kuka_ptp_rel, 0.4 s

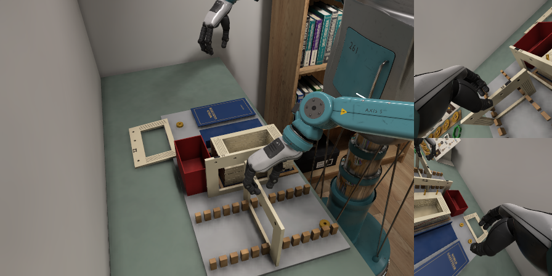R joints 85 63 -68 116 75 -72 30, 479 -240 312, 0 0 -100, 91 41 0, 45, tips 15 17 124, 24 77 125, 7 77 125. L joints 96 53 -108 110 49 -58 73, 521 236 179, 0 0 -100, -100 1 0, 17, tips 15 -31 125, 23 -63 125, 7 -63 125. Torso joints 399. Base. Camera 756 698 748, -18 -75 -64, -96 28 -5

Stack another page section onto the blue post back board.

R: GRIP(45.5)
L: PTP_REL {A1 -1.51, A2 -0.76, A3 -0.30, A4 -1.00, A5 -1.20, A6 0.37, A7 0.41}
L: GRIP(17.1)
